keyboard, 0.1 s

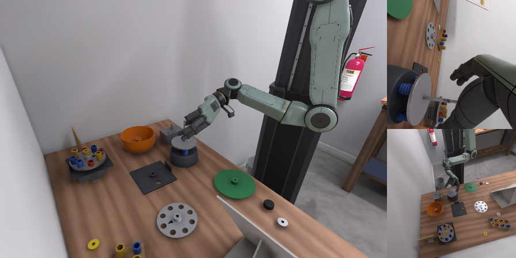R -18 393 714, -83 56 -1, -8 -14 -99, 113, tips 19 -12 148, 30 122 150, 8 120 150, -13 48 80. Base. Camera 1401, 2 48 88, 100 -3 0

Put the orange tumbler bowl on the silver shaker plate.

> a9 r2 w3 e1 l2 x18 thumb 0 4 0 index 0 -4 0 middle 0 -2 0
